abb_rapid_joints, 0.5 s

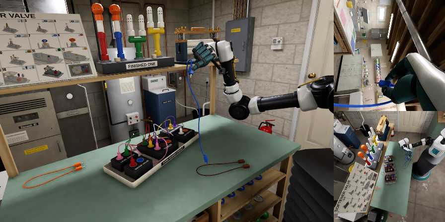R joints 62 37 109 105 -77 -63, 521 -164 469, 71 57 -42, -38 80 46, 3, tips 15 33 124, 16 57 126, 7 45 63, -10 43 55, -22 42 51. Torso joints 326. Base. Camera 592 506 547, 4 -95 -32, -100 -3 -6
MoveAbsJ [61.9,36.9,108.9,104.9,-77.2,-62.6], vmax, fine, tool0;
g_MoveTo 2.6;
Set_thumb [14.8,33.1,123.8];
Set_index [16.1,56.6,125.5];
Set_middle [6.7,44.8,63.0];
Set_ring [-10.4,43.3,55.5];
Set_little [-22.0,41.8,50.9];
Set_torso [326.4];
Set_base [0.0,0.0,0.0];

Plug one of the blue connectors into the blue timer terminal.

MoveAbsJ [61.5,38.7,109.5,106.5,-76.1,-62.8], vmax, fine, tool0;
g_MoveTo 0.0;
Set_thumb [16.3,46.2,119.6];
Set_index [19.0,42.5,120.5];
Set_middle [6.6,44.9,63.5];
Set_ring [-10.2,42.8,55.6];
Set_little [-21.4,41.4,51.5];
Set_base [36.9,30.5,4.0];
